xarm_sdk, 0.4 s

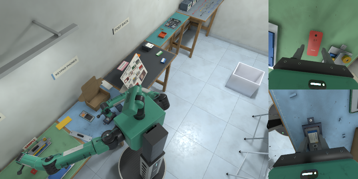R 447 92 39, -1 -1 -100, 96 28 -1, 42. L 449 837 47, -1 0 -100, 89 45 0, 63. Base. Camera -413 391 1622, 49 -37 -79, -62 -78 -2
right.set_servo_cartesian([447.0, 91.5, 38.8, -179.4, 0.3, 106.4])
right.set_gripper_position(321)
left.set_servo_cartesian([449.4, 836.8, 47.1, -179.8, -0.3, 116.6])
left.set_gripper_position(490)
base.move(0.0, 0.0, 0.0)

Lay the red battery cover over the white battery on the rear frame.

right.set_servo_cartesian([422.7, 42.9, 80.3, -179.4, 0.3, 106.4])
left.set_servo_cartesian([449.4, 836.8, 47.2, -179.8, -0.3, 116.6])
base.move(0.2, -0.1, 0.0)
